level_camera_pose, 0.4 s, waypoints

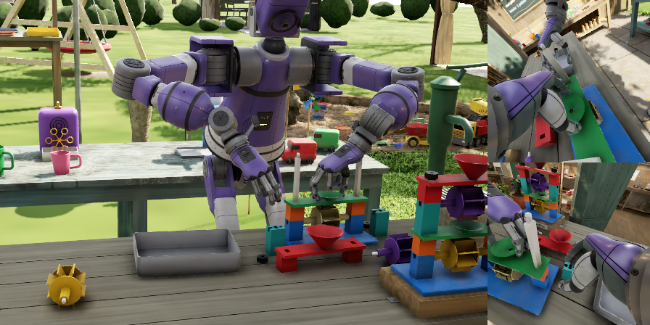R 85 528 1691, 38 91 14, 36 0 -93, 44, tips 15 17 124, 24 76 125, 7 76 125, -10 40 66. L 242 532 1739, -5 99 10, 91 0 42, 61, tips 16 -9 124, 24 -85 126, 6 -84 125, -10 -40 65. Base. Camera 665, 1 25 97, 100 -4 0
R521632673538591514536500407044t500500500i500500500m500500500r500500500 L561633685495599510591500542061t500500500i500500500m500500500r500500500 B500500500

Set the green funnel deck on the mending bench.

R521632673538591514536500407043i500498500m500499500 L561627685495599510590500543043t500477497i499513499m500513498r500500496
